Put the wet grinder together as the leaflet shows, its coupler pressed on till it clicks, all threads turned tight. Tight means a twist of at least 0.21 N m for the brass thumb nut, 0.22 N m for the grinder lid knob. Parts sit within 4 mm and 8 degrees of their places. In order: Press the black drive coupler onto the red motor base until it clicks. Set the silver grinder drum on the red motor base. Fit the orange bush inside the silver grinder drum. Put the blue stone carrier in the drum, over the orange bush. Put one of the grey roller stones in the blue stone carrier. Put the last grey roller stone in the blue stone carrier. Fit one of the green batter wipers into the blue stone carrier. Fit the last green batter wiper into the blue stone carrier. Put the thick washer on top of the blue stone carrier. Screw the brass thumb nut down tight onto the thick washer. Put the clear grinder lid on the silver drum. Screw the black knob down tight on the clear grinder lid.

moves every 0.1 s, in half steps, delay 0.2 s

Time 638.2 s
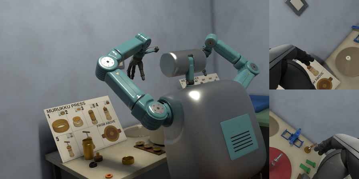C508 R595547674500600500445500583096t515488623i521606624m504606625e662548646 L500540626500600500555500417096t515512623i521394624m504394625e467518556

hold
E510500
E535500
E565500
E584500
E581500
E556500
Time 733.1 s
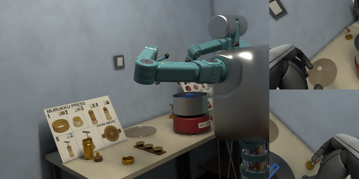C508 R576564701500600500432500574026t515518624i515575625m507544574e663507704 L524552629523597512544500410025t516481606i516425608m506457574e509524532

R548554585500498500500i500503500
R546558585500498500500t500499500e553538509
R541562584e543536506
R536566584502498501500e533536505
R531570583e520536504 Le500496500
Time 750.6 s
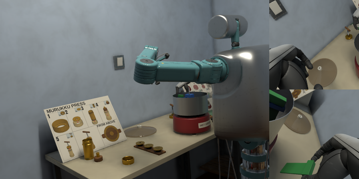C508 R573590719500600500400500491022t515521625i515572626m506544572e665527709 L524552630523597512544500410025t516481606i516425608m506457574e510524532

R486452477e490474496
R497446482500498500500e500470497
R504444480e511468496
R508446473e511468496
R509452463e514470496
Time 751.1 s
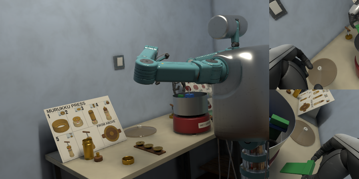C508 R569579713500600500402500481022t515521625i515572626m506544572e663521708 L524552630523597512544500410025t516481606i516425608m506457574e510524532

R508460457e514472496
R508470454e512474495
R508476454
R509486460
R507492464
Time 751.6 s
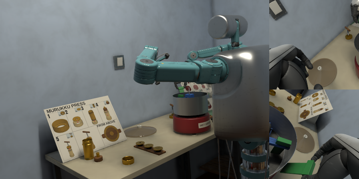C508 R572568703500600500402500481022t515521625i515572626m506544572e666514706 L524552630523597512544500410025t516481606i516425608m506457574e510524532

R506496468
R507498471
R504500480
hold
hold
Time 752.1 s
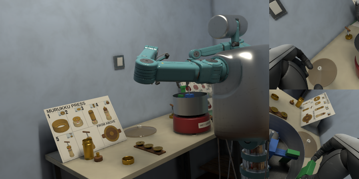C508 R573566694500600500402500481022t515521625i515572626m506544572e668511706 L524552629523597512544500410025t516481606i516425608m506457574e510524532

hold
R499470504t500505499i500496499m500500499
R499440507500498500500t500507499i500494499m500500497
R500426503500494500500t500509498i500492498e501470490
R503432497500486500500m500500497
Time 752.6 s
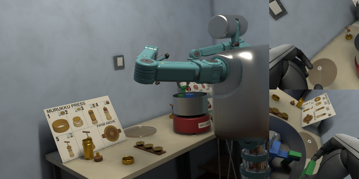C508 R573562694500600500402500481021t515521625i515571626m506544572e668510705 L524552630523597512544500410025t516481606i516425608m506457574e510524532

R506446490500474500500m500500497
R509462484500466500500i501493499m500500497
R511472481500462500500m500500497
R511474478500460500500
R513476476500460500500
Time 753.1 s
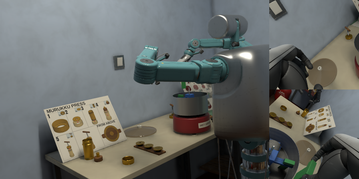C508 R575548692500600500408500462020t515522624i515571625m506544567e667508705 L524552630523597512544500410025t516481606i516425608m506457574e510524532

R513476476500462500500
R513478476500462500500t500507499m500501499e481496497
R514480475498460499500
R514482472500460497500
R515484471500462500500
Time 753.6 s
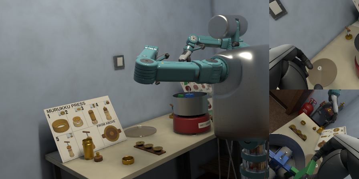C508 R578542686499600500427500432020t515523624i515571625m506544565e663508704 L524552630523597512544500410025t516481606i516425608m506457574e510524532

R515488468500462500500
R515492468500462500500
R515496468500460500500e477500496
R515500468498460499500e476498495
R515500468498462499500
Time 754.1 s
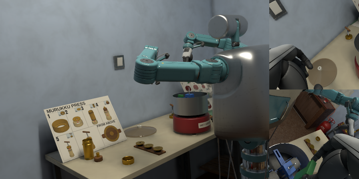C508 R582539678499600500455500411020t515522624i515571625m506545565e657509704 L524552630523597512544500410025t516481606i516425608m506457574e510524532

R515504468500462500500
R515506468500460500500
R515510468501460498500
R513514469501462498500
R512518471500462500500e474504493
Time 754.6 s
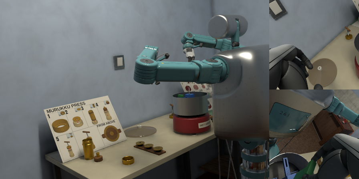C508 R586540669500600500489500401020t515522624i515571625m506545565e651511703 L524552630523597512544500410025t516481606i516425608m506457574e510524532

R511520472498462499500
R510522474498460499500
R508526475500460500500
R507528477500462500500
R506528481500462500500e471512491
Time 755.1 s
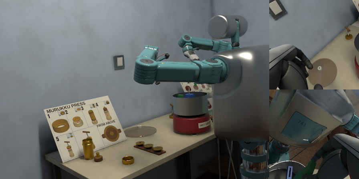C508 R589545662500600500524500403020t515522624i515571625m506545565e644513701 L524552630523597512544500410025t516481606i516425608m506457574e510524532

R504530483500462500500e472508489
R504532483500462500500
R506534484500464500500
R505536488500470500500
R502534491500482500500
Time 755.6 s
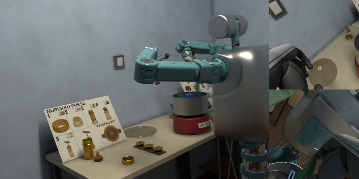C508 R590553657500600500555500417020t515522624i515571625m506545565e637517699 L524552630523597512544500410025t516481606i516425608m506457574e510524532

R501522496500492500500
hold
hold
R500500500
hold
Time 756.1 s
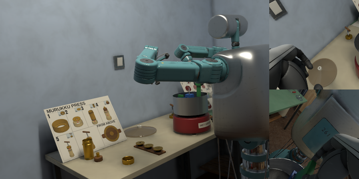C508 R591558656500600500565500424020t515522624i515571625m506545565e635520698 L524552630523597512544500410025t516481606i516425608m506457574e510524532

R498506499501500498500
R495516496501500493500
R495524496499502492500
R497522497
R499516502
hold
R500502500
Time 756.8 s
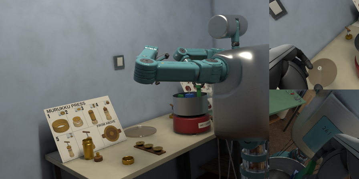C508 R590563655504600500564497423020t515522624i515571625m506545565e633523698 L524552630523597512544500410025t516481606i516425608m506457574e510524532

hold
hold
R500520500e503504503
R500540500e500514503
R500546500e500520503
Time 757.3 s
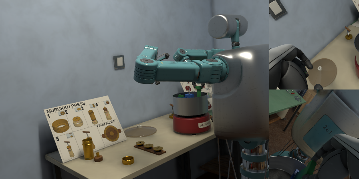C508 R590565655504600500564497423020t515522624i515571625m506545565e633523698 L524552629523597512544500410025t516481606i516425608m506457574e510524532

R500538500
R500532500
R500526500
R500516500
hold
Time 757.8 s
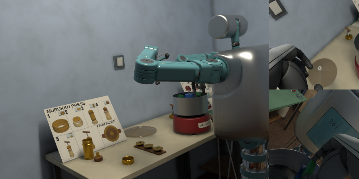C508 R590574655504600500564497423020t515522624i515571625m506545565e634528698 L524552630523597512544500410025t516481606i516425608m506457574e510524532

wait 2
Rt500504499i501496499
Rt500501500i500501500
Rt500499500
Rt500498500i500502500
Rt500498500i500502500
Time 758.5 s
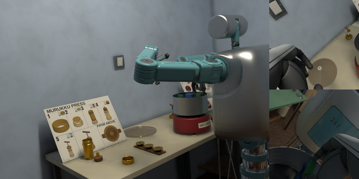C508 R590575655504600500564497423022t515521624i515572625m506545565e634529699 L524552630523597512544500410025t516481606i516425608m506457574e510524532

Rt500497500i500503500
Rt500496500i500505500m500499504
Rt500497500i500506500m500500506
Ri500506500m500499507
Ri500506500m500500505
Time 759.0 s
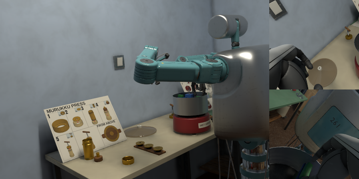C508 R590575655504600500564497423027t515517624i515574625m506544568e634529699 L524552630523597512544500410025t516481606i516425608m506457574e510524532

Ri500506500m500500504
Ri500507501m500500502
R503488500
R504468501i500507501m500500501
R515462507
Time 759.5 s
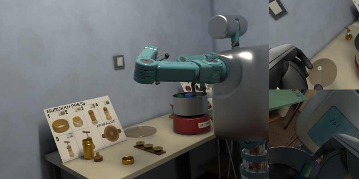C508 R590574655504600500564497423028t515517624i515577625m506544574e634528699 L523552630523597512544500410025t516481606i516425608m506457574e510524532

R525472517501502498500i500498500
R527486518501502498500i500496500
R516494512
Re506492502
hold
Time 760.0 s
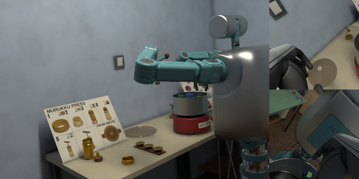C508 R595568658504600500563498423029t515517624i515578626m506544574e638526701 L524552630523597512544500410025t516481606i516425608m506457574e510524532

hold
hold
Rt500497500i499504500
Rt500488501i499513501
Rt500478500i500522499
Rt501475499i501523498
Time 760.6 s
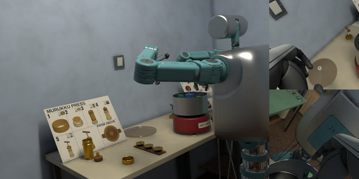C508 R595568658504600500563497423035t515513625i515582626m506544574e638525701 L524552630523597512544500410025t516481606i516425608m506457574e510524532

Rt501482498
hold
Rt500497499i500502499
hold
hold
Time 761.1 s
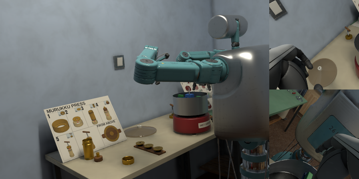C508 R595568658505600500563497423071t516488623i516605624m506544574e638525701 L524552630523597512544500410025t516481606i516425608m506457574e510524532

R522506517t500509501i500489501
R548512536501502498500t500515502i500484500
R570518553503508497500t500515499i500483495
R581524560504512495500t500513493i500485486e593508531
R583538559505514494500t500511486i501488484e595510525
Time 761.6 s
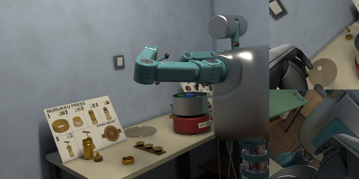C508 R603570665505600501562498421050t516501624i515589623m506544574e648527705 L524552630523597512544500410025t516481606i516425608m506457574e510524532

R580550557505514494500t500511484i501490489
R577562551505512494500t500509488i500497495
R571570549505512494500t500506494i500498499
R567576545505514494500i500499500
R564580542505514494500t500501500i500497500e564526497
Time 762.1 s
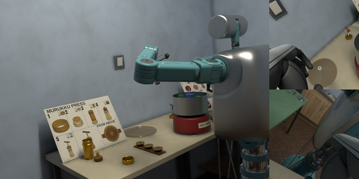C508 R624584679510599505552499414027t516517607i516576608m506544574e671533709 L524552630523597512544500410025t516481606i516425608m506457574e510524532

R561586540505512494500t501503500i501495499m500500498
R556588536505512494500t500501500i500499500m500499500
R552590532504514493500i500502500m500499500
R549588529504512493500m500500501
R540578524504510495500
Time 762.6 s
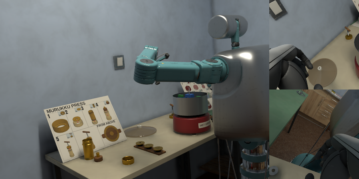C508 R640606689517598507541499409023t516520607i517573607m506543574e685541708 L524552630523597512544500410025t516481606i516425608m506457574e510524532

R531562516
R516534509503502500500
R505512504
hold
hold
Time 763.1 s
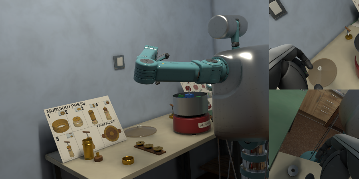C508 R646619693519598508536500407025t516519607i517575607m506544574e688546706 L524552630523597512544500410025t516481606i516425608m506457574e510524532

R511518502e500498500
R522536506498500499500
R526546510
R523544510
R518540507
R513534503t501502500i500497500
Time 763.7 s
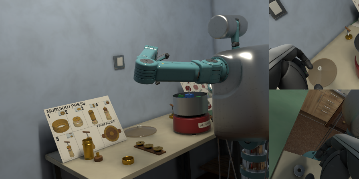C508 R650627694520598507536499407025t516519607i517575607m506544574e689548706 L524552630523597512544500410025t516481606i516425608m506457574e510524532

R509532502t501505500i500495500
R506530502
R504518501i500495500
R500506500t500501500i500495500
Rt500501500i500495500
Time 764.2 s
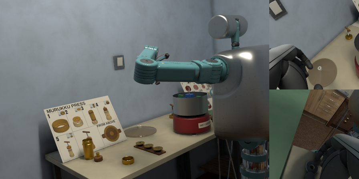C508 R653635696520598507536500407019t517523606i517570607m506544574e689551705 L524552629523597512544500410025t516481606i516425608m506457574e510524532

Rt500503500i500495500
Rt500504500i500495500
Ri500495500
Rt500500501i500499500
Rt500502500i501498499m500500498
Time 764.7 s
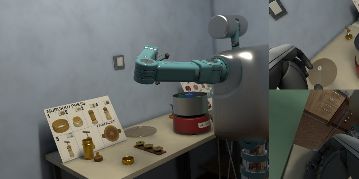C508 R653635696520598508536500407013t517525606i518564608m506544574e689551705 L524552629523597512544500410025t516481606i516425608m506457574e510524532

Rt500503499i501497498m500500497
Rt500504499i501496498m500500497
Rt500503499m500500497
Rm500500497
hold
Rm500500497
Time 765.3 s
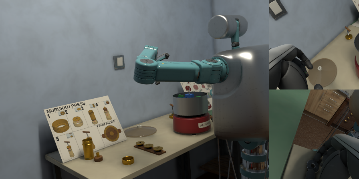C508 R653635696520598508536500407012t518527606i518565608m506544571e689551705 L524552629523597512544500410025t516481606i516425608m506457574e510524532

hold
R503502500m500500497
R503498500
R501490498
R500482500t499501499m500501498
R494468498t499500499i500497499m500501500
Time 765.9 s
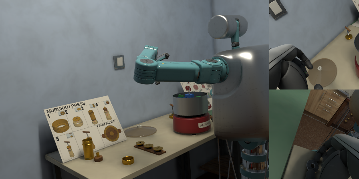C508 R653634695520598507536500407012t518527607i518565608m506544566e689550705 L524552630523597512544500410025t516481606i516425608m506457574e510524532

R485450493500502500500m500500501
R469430487500504500500i500497499m500500502
R455414482500508500500t500501499m500499502e486466509
R444408475500510500500t500501500i500498500
R439406473498510499500m500500501
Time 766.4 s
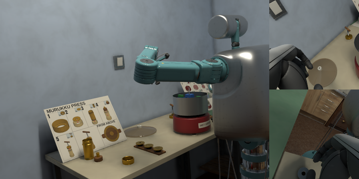C508 R648620693520598507534500406011t517527606i518562607m506544567e689545706 L524552630523597512544500410025t516481606i516425608m506457574e510524532

R437408472498510499500t501504501i500496501m500500507
R434410472500510500500t501504501
R431412472500510500500t501505500i501496500
R429414472498512499500t500504500i500495500e444468507
R445434478t500504500i501495500e456470504
